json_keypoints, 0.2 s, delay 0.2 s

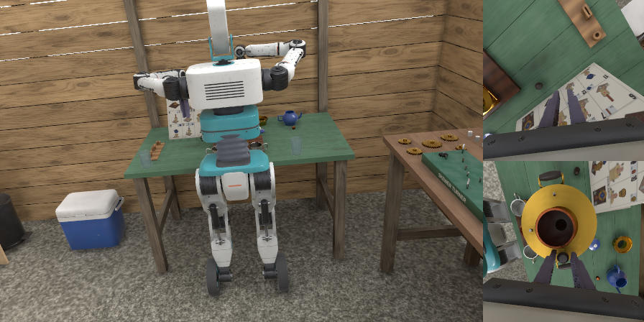R 382 -76 1021, 0 0 -100, 95 -31 0, 35. L 540 299 897, 0 0 -100, 50 86 0, 19. Base. Camera -1606 -114 1619, 89 4 -45, 0 -100 -10
{"right": {"points": [382.6, -75.5, 1141.3, 356.4, -67.4, 1021.4, 408.3, -84.3, 1021.3]}, "left": {"points": [540.2, 299.6, 1017.2, 549.7, 316.1, 897.1, 530.2, 282.6, 897.2]}, "base": [0.0, 0.0, 0.000]}

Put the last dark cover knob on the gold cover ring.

{"right": {"points": [386.1, -87.8, 1177.8, 360.0, -79.6, 1057.8, 411.9, -96.5, 1057.8]}, "left": {"points": [519.8, 265.4, 986.1, 536.1, 291.3, 866.0, 503.0, 239.1, 866.1]}, "base": [-0.2, 0.0, 0.000]}
